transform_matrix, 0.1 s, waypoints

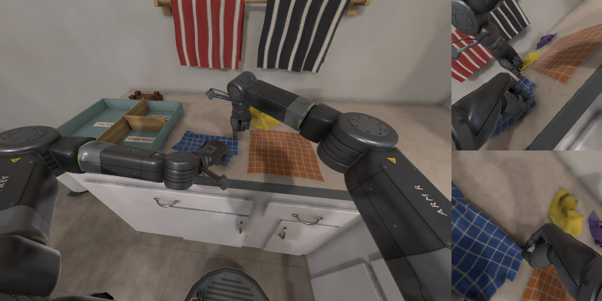R 578 43 32, -34 1 -94, 94 -1 -34, 0, tips 15 43 123, 17 55 124, 6 45 63, -10 43 56, -22 42 51. L 456 73 20, 40 -15 -91, -85 33 -42, 0, tips 10 -50 119, 20 -42 122, 6 -48 64, -10 -43 55, -22 -42 50. Base. Head 8 42. Camera 94 13 427, 71 10 -70, 14 -99 0
right matrix: 0.017 0.939 -0.344 0.578 1.000 -0.015 0.010 0.043 0.004 -0.344 -0.939 0.032; gripper: 0.000; thumb: 0.015 0.043 0.123; index: 0.017 0.055 0.124; middle: 0.006 0.045 0.063; ring: -0.010 0.043 0.056; little: -0.022 0.042 0.051
left matrix: -0.359 -0.845 0.396 0.456 -0.934 0.326 -0.150 0.073 -0.003 -0.423 -0.906 0.020; gripper: 0.000; thumb: 0.010 -0.050 0.119; index: 0.020 -0.042 0.122; middle: 0.006 -0.048 0.064; ring: -0.010 -0.043 0.055; little: -0.022 -0.042 0.050
base: 0.000 0.000 0.000
head: 0.139 0.732

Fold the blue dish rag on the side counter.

right matrix: 0.019 0.935 -0.355 0.578 1.000 -0.018 0.005 0.043 -0.002 -0.355 -0.935 0.031; thumb: 0.021 0.078 0.101; index: 0.024 0.018 0.100; ring: -0.010 0.043 0.055; little: -0.021 0.041 0.051
left matrix: -0.359 -0.848 0.390 0.459 -0.933 0.327 -0.149 0.073 -0.001 -0.417 -0.909 0.018; thumb: 0.013 -0.039 0.124; index: 0.018 -0.050 0.125; middle: 0.007 -0.044 0.071; ring: -0.010 -0.040 0.063; little: -0.021 -0.040 0.058
head: 0.146 0.730
